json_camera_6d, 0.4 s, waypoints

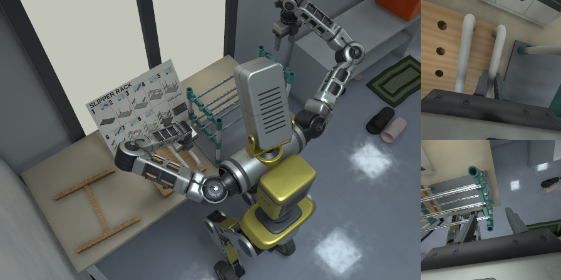R 296 -390 1619, 0 53 85, 79 -52 33, 64. L -109 28 1742, -1 31 95, 78 -59 20, 15. Base. Camera 1573, 0 -53 -85
{"right": {"position": [0.296, -0.390, 1.619], "rotation": [-0.611, -0.669, 0.423, 0.792, -0.517, 0.326], "gripper": 0.064}, "left": {"position": [-0.109, 0.028, 1.742], "rotation": [-0.624, -0.744, 0.237, 0.781, -0.592, 0.198], "gripper": 0.015}, "base": [0.000, 0.000, 0.000]}

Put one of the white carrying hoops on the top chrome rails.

{"right": {"position": [0.296, -0.389, 1.619], "rotation": [-0.611, -0.669, 0.424, 0.792, -0.517, 0.326], "gripper": 0.064}, "left": {"position": [-0.114, -0.007, 1.695], "rotation": [-0.638, -0.735, 0.231, 0.770, -0.604, 0.204], "gripper": 0.000}, "base": [0.000, 0.000, 0.000]}
